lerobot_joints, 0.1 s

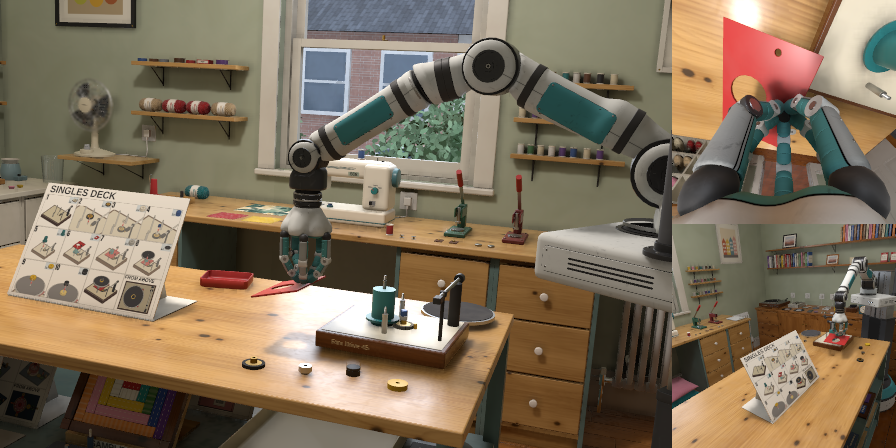R joints -29 56 68 0 57 -143, 647 328 150, -1 -1 -100, -99 14 1, 10, tips 0 -13 146, 13 -5 146, 8 10 145, -8 10 146, -12 -4 146. Torso joints 781. Base. Camera -570 1277 538, 75 -63 -17, -64 -77 5
{"j1.pos": -29.2, "j2.pos": 55.7, "j3.pos": 67.9, "j4.pos": -0.1, "j5.pos": 56.7, "j6.pos": -143.0, "grip.pos": 6, "thumb_x.pos": 0.0, "thumb_y.pos": -13.3, "thumb_z.pos": 146.4, "index_x.pos": 13.0, "index_y.pos": -4.5, "index_z.pos": 146.0, "middle_x.pos": 7.8, "middle_y.pos": 10.3, "middle_z.pos": 145.3, "ring_x.pos": -7.6, "ring_y.pos": 10.1, "ring_z.pos": 145.8, "little_x.pos": -12.1, "little_y.pos": -4.1, "little_z.pos": 146.4, "t1.pos": 781.1, "forward.pos": 0.0, "left.pos": 0.0, "turn_left.pos": 0.0}

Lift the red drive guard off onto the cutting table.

{"j1.pos": -30.4, "j2.pos": 64.8, "j3.pos": 57.2, "j4.pos": 0.0, "j5.pos": 57.8, "j6.pos": -141.8, "grip.pos": 0, "thumb_x.pos": 0.0, "thumb_y.pos": -3.1, "thumb_z.pos": 140.7, "index_x.pos": 0.5, "index_y.pos": 0.2, "index_z.pos": 138.3, "middle_x.pos": 2.3, "middle_y.pos": 1.4, "middle_z.pos": 140.0, "ring_x.pos": 0.3, "ring_y.pos": 0.4, "ring_z.pos": 138.6, "little_x.pos": 1.8, "little_y.pos": 0.8, "little_z.pos": 137.6, "t1.pos": 781.1, "forward.pos": -0.2, "left.pos": -0.1, "turn_left.pos": 0.0}
